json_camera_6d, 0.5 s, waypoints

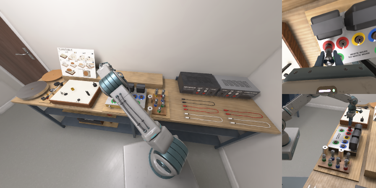R -267 -48 866, 0 67 74, 96 22 -20, 30. Base. Head -10 48. Camera 758, 0 -67 -74
{"arm": {"position": [-0.267, -0.048, 0.866], "rotation": [0.294, -0.706, 0.644, 0.956, 0.218, -0.197], "gripper": 0.030}, "base": [0.000, 0.000, 0.000], "head": [-0.173, 0.837]}

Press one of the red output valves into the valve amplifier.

{"arm": {"position": [-0.268, -0.041, 0.873], "rotation": [0.295, -0.706, 0.643, 0.956, 0.219, -0.197], "gripper": 0.019}, "base": [0.000, 0.000, 0.000], "head": [-0.172, 0.838]}
